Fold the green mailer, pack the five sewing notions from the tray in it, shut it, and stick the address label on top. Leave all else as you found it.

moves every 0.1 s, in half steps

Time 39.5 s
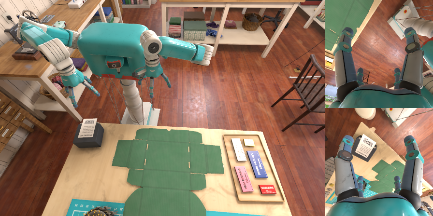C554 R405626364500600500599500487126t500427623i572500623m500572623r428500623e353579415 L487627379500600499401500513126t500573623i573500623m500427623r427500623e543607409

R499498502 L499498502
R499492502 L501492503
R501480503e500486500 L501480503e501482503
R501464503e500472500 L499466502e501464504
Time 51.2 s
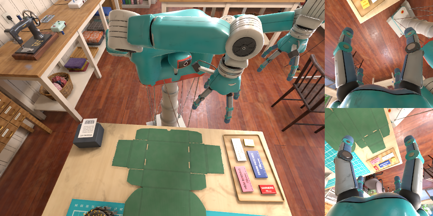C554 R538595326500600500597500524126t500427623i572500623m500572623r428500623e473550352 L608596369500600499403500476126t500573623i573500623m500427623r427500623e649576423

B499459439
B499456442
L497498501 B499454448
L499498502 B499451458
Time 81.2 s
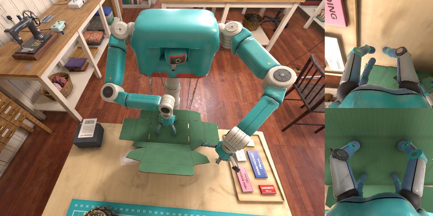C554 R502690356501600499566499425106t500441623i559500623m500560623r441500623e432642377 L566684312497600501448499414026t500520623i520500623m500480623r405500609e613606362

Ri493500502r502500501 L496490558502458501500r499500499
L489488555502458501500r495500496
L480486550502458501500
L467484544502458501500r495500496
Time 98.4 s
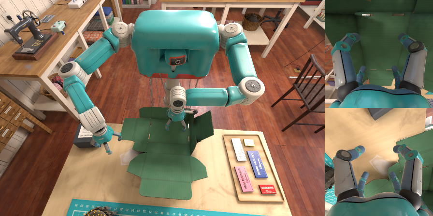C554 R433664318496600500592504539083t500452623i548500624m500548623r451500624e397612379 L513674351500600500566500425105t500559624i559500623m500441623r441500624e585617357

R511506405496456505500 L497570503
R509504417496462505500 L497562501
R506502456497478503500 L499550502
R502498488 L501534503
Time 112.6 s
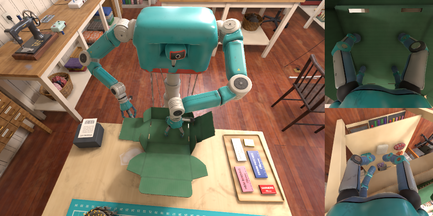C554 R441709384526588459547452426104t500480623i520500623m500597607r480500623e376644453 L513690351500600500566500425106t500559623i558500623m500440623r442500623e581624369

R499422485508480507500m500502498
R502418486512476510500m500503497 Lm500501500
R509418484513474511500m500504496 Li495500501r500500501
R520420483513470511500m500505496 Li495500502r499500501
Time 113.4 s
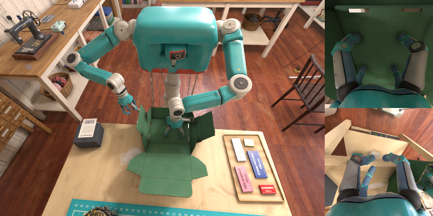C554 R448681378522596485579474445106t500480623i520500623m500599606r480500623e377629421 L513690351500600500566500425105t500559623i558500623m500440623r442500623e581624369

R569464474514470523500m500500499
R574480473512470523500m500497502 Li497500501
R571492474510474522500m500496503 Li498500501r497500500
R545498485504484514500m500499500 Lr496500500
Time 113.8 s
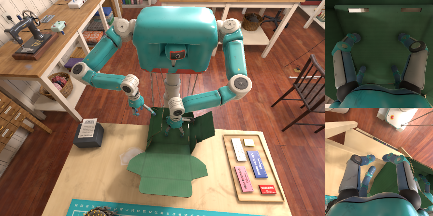C554 R462674372507600497593492463102t500480623i520500623m500595609r480500623e395629399 L512690351500600500566500425105t500559623i558500624m500440623r442500624e581624369

Rm500504497 Li498500501
Li499500501r495500499
hold
R504504499502500501500m500505495
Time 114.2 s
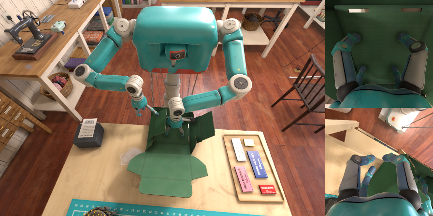C554 R466674371503600498595496468103t500480623i520500623m500596608r480500623e397629397 L513690351500600500566500425105t500559623i558500623m500440623r442500623e581624369

Rm500506495 Li500500501r495500500
R503502499 Lr494500500
Li501500501
hold
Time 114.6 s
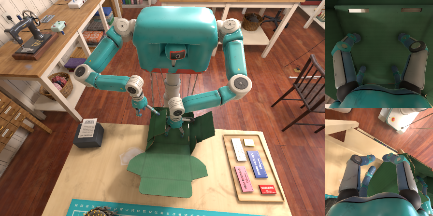C554 R466674372504600499595496468108t500480623i520500623m500600604r480500623e397629397 L513690351500600500566500425105t500559623i558500623m500440623r442500623e581624369

Rm500499500
Rm500498502 Li502500501r493500500
R496502499500500500500m500495504
R464504501499500496500m500496503
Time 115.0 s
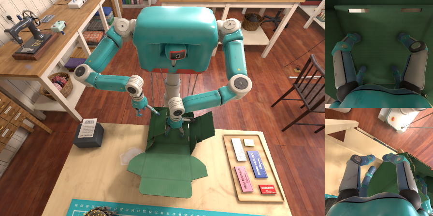C554 R466674371504600499595496468106t500480623i520500623m500599605r480500623e397629397 L513690351500600500566500425105t500559623i558500623m500440623r442500624e581624369

R425504504497500489500m500495504 Li503500500r492500499
R406502506496502486500
R406498506495502488500m500501499 Li504500500
R408492505496498492500m500505496
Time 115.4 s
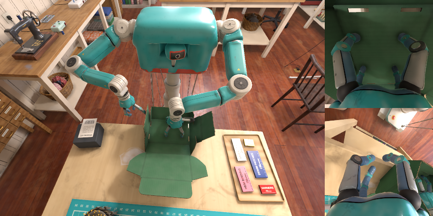C554 R449675372513599496594486468102t500480623i520500623m500594609r480500623e380625413 L512690351500600500566500425105t500559623i558500623m500440623r440500623e581624369

R413482502497496495500m500505496 Lr494500499
R441448488500490500500m500503498
R476414469502484507500 Lr495500499
R503398457503484511500 Li504500500r497500499
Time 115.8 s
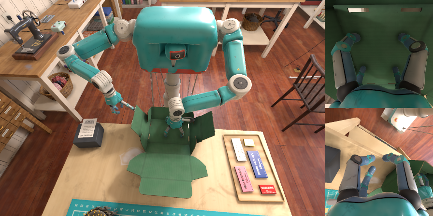C554 R436665370514599496596486475106t500480623i520500623m500599606r480500623e374615419 L512690351500600500566500425105t500559623i558500623m500440623r437500623e581624369

R517402453505492512500m500499501 Lm500500501
R540424441505516510500 L506518502r499500500
R564448430504542508500m500499500 Li505500500r501500500
R579462424504554508500e582484406
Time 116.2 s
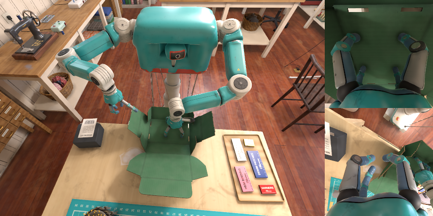C554 R444648358506600499593494464105t500480623i520500623m500598607r480500623e385610402 L512690351500600501566501425105t500559623i559500623m500440623r437500622e581624369

R579466422504558508500e586462414 Lr502500500
R579466422502558507500m500501499e589458425 Lt500500501r502500501
R576466425502556507500e591462437 Lr503500501
R551478453501536504500e560472462 Li506500500r504500501
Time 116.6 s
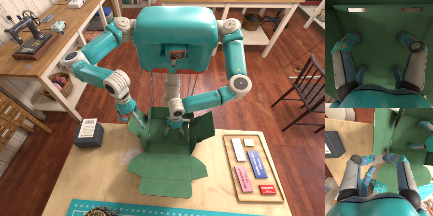C554 R461642341500600500570500429104t500480623i520500623m500597607r480500623e405602385 L512690351500600501566501425105t500559623i559500623m500440623r437500622e581624369

R518490483 L505520504r505500501
R499498497498502499500
R498496499 L505518504r505500501
R503500497t500491500i511500500m500480513r489500500
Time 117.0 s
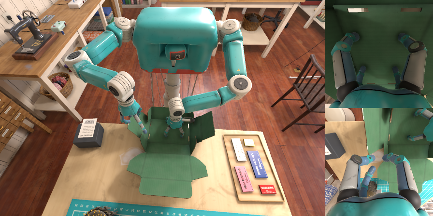C554 R463641339500600500566500425104t500480623i520500623m500597607r480500623e407600383 L512690351500600500566501425105t500559623i561500623m500440623r438500623e581624369

R514524483504500499500t500479500i521500500m500444516r479500500 Lr505500501
R527552467506500500500t500477500i523500500m500450514r477500500 Lt500501500i503500500r506500501
R534566458508500501500 Li502500500
R534566458509498499500 Li501500500
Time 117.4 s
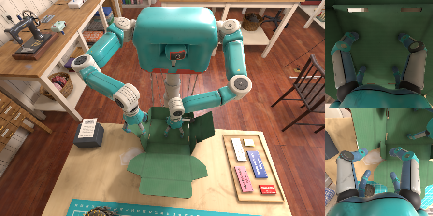C554 R467648335500600503566503425078t500460623i539500624m500551624r461500623e415605380 L512690351499600500566501425105t500559623i562500623m500440623r439500623e581624369

R528564465507498498500
R524562472504500499500 Li500500499r506500501
R514556481 Li499500500m500501501
R506550494
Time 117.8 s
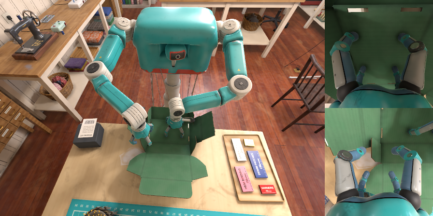C554 R473664327501600509566506425077t500456623i544500623m500545623r456500623e425611378 L512690351499600500566501425106t500559623i562500623m500440623r440500623e581624369

R501546498500500500500 Li498500501r505500501
R498546499
R500546500 Li497500501
R500542500
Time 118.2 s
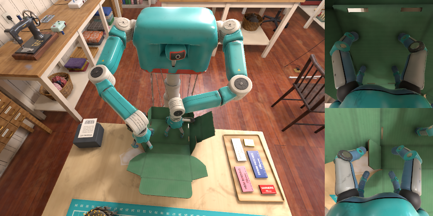C554 R473673327501600509566506425076t500456623i544500623m500545623r456500623e427617378 L512690351499600500566501425106t500559623i562500623m500440623r441500623e581624369

R500526500 Li496500501
R500508500
Li495500501
hold
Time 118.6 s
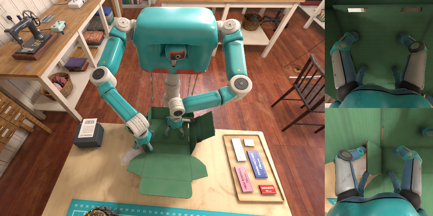C554 R473678327501600509566506425076t500456623i544500623m500545623r456500623e427619379 L512690351499600500566501425106t500559623i562500623m500440623r441500623e581624369

Rt500503500i497500500m500497500r503500500 Li494500501
Rt500505500i495500500m500495500r505500500 Li493500501
Rt500505500m500495500
Rt500505500i495500500m500495500r505500500 Li492500501r504500501
Rt500505500i495500500m500495500r505500500 Lm500501500
Rt500505500i495500500m500495500r505500500 Li492500501
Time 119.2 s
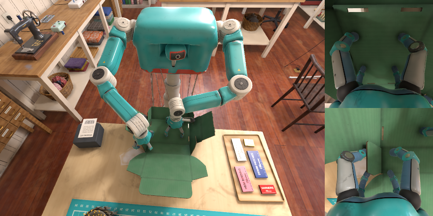C554 R473678327501600509566506425064t500462623i538500623m500539623r462500623e427619379 L512690351499600500566501425106t500559623i561500623m500440623r441500623e581624369

Rt500505500i495500500m500495500r505500500 Li492500501
Rt500505500i494500500m500495500r505500500 Li491500501
Rt500505500i494500500m500495500r505500500 Li491500502
Rt500505500i494500500m500495500r505500500 Lt500501499r503500501
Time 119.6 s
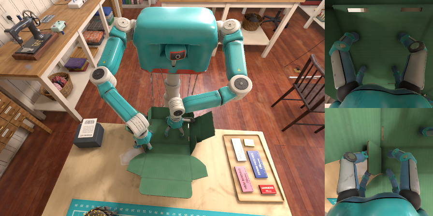C554 R473678327501600509566506425052t500468623i532500623m500534623r467500623e427619379 L512690351499600500566500425106t500559623i561500622m500440623r441500623e581624369

Rt500505500i494500500m500495500r505500500 Li490500502m500502501
Rt500505500i494500500m500495500r505500500
Rt500505500i494500500m500495500r505500500 Li489500502
Rt500505500i494500500m500495500r505500500 Lt500499500
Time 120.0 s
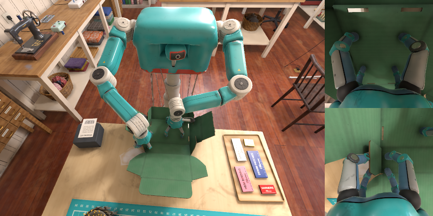C554 R473678327501600509566506425042t500473623i526500623m500529623r472500623e427619379 L512690351499600500566501425106t500560622i561500622m500440623r441500623e581624369

Rt500505500i494500500m500495500r505500500 Lt500499501
Rt500505500i494500500m500495500r505500500 Li488500502m500502501
Rt500505500i494500500m500495500r505500500
Rt500505500i494500500m500495500r505500500
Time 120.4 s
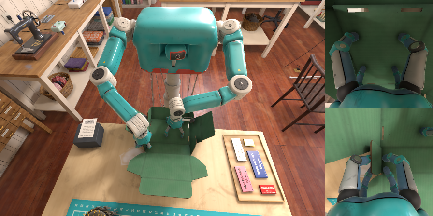C554 R473678327501600509566506425030t500480623i519500624m500523623r478500623e427619379 L512690351499600500566501425106t500560623i561500622m500440623r441500623e581624369

Rt500506500i494500500m500495500r505500500 Li487500502
Rt500506500i494500500m500495500r505500500
Rt500506500i494500500m500495500r505500500
Rt500506500i494500500m500495500r505500500 Li487500503
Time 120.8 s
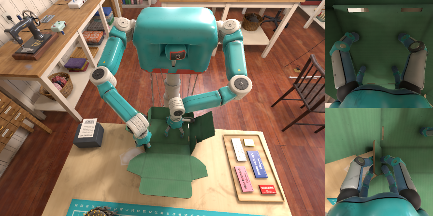C554 R473678327501600509566506425018t500486624i513500624m500517623r484500623e427619379 L512690351499600500566501425106t500560623i561500623m500440623r441500623e581624369

Rt500506499i493500499m500494500r505500500 Li487500503
Rt500506499i493500499m500494500r505500500 Li486500503
Rt500501499i498500499m500494500r505500500 Lr503500501
Rm500494500r506500500
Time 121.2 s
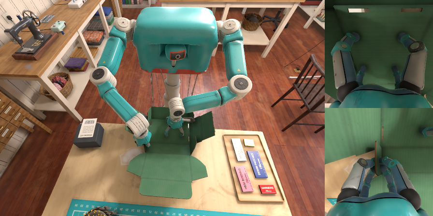C554 R473678327501600509566506425009t500490624i509500624m500512624r489500624e427619379 L513690351499600500566501425105t500559623i560500623m500440623r440500623e581624369

R501498498m500499499r506500500
Rt500502499i497500498m500497498r502500499 Li486500502
Rt500513493i481500489m500482489r516500489
Rt500524483i467500473m500467474r531500473
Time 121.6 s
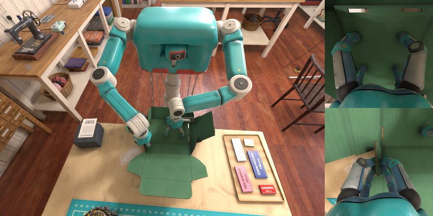C554 R473678327501600509566506425008t500489623i509500624m500510624r491500624e428619379 L513690351499600500566501425105t500559623i560500623m500440623r440500623e581624369

Rt500530474i460500458m500460459r538500459 Li486500501
Rt500529476m500461460r537500461
Rt500527477
Ri461500459m500462461
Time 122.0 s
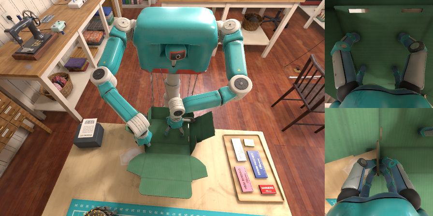C554 R474678327502600509566505425002t500493622i507500623m500508623r493500622e428619379 L513690351499600500566501425106t500559623i560500623m500440623r440500623e581624369

hold
Lm500502500r504500501
hold
Lr505500501
R494496500
R501494509492500504500
R510492520486500504500e473492506
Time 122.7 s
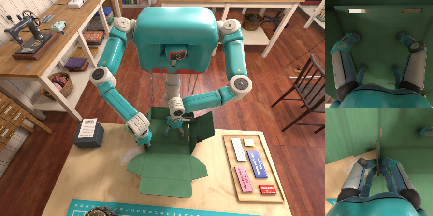C554 R474678328501600506566504425002t500493622i507500623m500508623r493500622e426619379 L513690351499600500566501425106t500559623i560500623m500440623r440500623e581624369

R514492530486500504500
R516494535489498501500
R520498538492498499500 Lr506500502
R521504538496498501500 Li486500502
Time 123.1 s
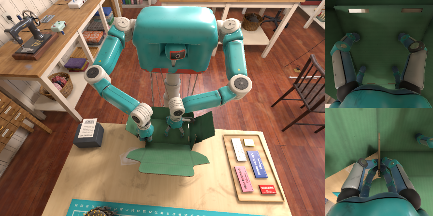C554 R476677333499600495565497424000t500493621i507500623m500507622r492500622e420618381 L513690351499600500566500425106t500559623i560500623m500440623r440500623e581624369

R521508540t500526479i461500458m501463462
R518514541507496498500
R517520539514494496500m501464464
R516524535521494494500 Lm500502501
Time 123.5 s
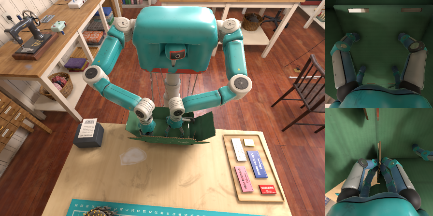C554 R477678339498600494564497424000t500493622i507500623m500506622r491500623e418620382 L513690351499600500566500425105t500559623i560500623m500440623r440500623e581624369

R514526528518496495500
R511526518t500527477m500464462
R511522512
hold
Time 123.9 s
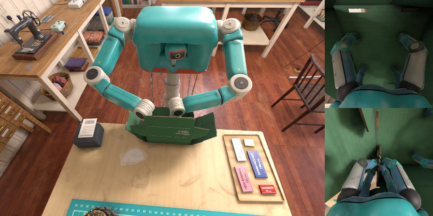C554 R477681342499600500564500424000t500493622i507500623m500506621r491500623e418622383 L513690351499600500566500425105t500559623i560500623m500440623r440500623e581624369

Lr506500501
hold
hold
R510522507
R510524507
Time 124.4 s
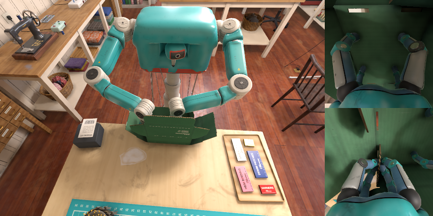C554 R477681343499600500564500423000t500493622i507500623m500506621r491500623e418622383 L513690351499600500566500425105t500559623i560500623m500441623r440500623e581624369

R510524507 Lr506500501
hold
hold
L506482502t500493500i488500501m500508500r509500500
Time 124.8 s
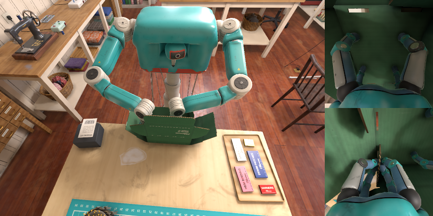C554 R477681343500600500564500423000t500493622i507500623m500506621r491500622e418622383 L513690352499600500566501425105t500559623i558500623m500441623r441500623e581624369

L508444502t500488500i486500500m500512500r512500500
R506522506 L512412502i497500500m500511500r510500500
L517402512t500493500i497500500m500504500r504500500
L530400524501500498500t500503500i498500500m500501500
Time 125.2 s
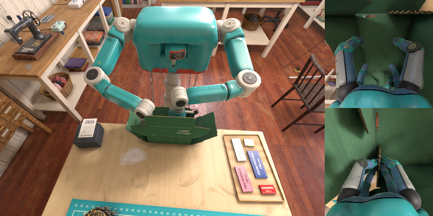C554 R478681343500600500565500424000t500493622i507500623m500506621r491500622e418622383 L515675353500600500566500425083t500548623i548500624m500452623r452500623e586616367

L542402534t500493500i477500496m500521497r521500497
L552408540499500502500t500502500i499500500m500502500r502500500
L563418539498500506500t500498500i499500500m500503500r503500500
L585450529493502517500i510500501m500492501r492500501
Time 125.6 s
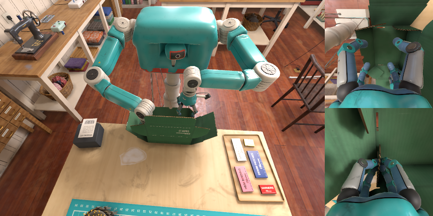C554 R478681343500600500565500424000t500493622i507500623m500506621r491500622e418622383 L528654362496600497566500424076t500548624i541500623m500458623r458500623e598606367

L603482520487504527500t500499500m500495500r495500500
L615504513485506535500
L617512510484506537500
L615514509482504538500
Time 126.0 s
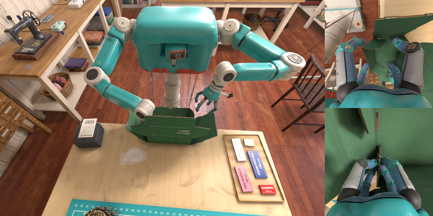C554 R478681343500600500565500424000t500493622i507500623m500506621r491500622e418622383 L552655365471595485562506422079t500547624i546500623m500454623r454500623e633608385

L613516508482504538500
L610526505484506539500
L598538502487508540500
L576550497490508537500
